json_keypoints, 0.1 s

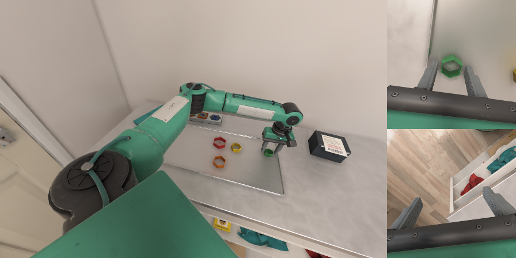R 430 -445 265, 0 0 -100, 0 100 0, 110. L 675 150 31, -1 0 -100, -54 84 1, 48. Base. Head 48 41. Camera 112 61 552, 51 56 -65, 74 -67 0
{"right": {"points": [430.5, -445.5, 385.0, 430.2, -510.3, 264.9, 430.2, -380.3, 265.1]}, "left": {"points": [675.6, 149.2, 151.1, 656.5, 178.1, 31.3, 693.2, 121.4, 30.8]}, "base": [0.0, 0.0, 0.000], "head": [0.836, 0.712]}

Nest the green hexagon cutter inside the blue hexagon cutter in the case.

{"right": {"points": [430.2, -445.2, 385.1, 430.0, -510.1, 265.1, 430.0, -380.1, 265.1]}, "left": {"points": [674.9, 149.7, 151.2, 660.3, 171.9, 31.4, 688.3, 128.6, 31.0]}, "base": [-0.1, -0.1, 0.000], "head": [0.835, 0.712]}
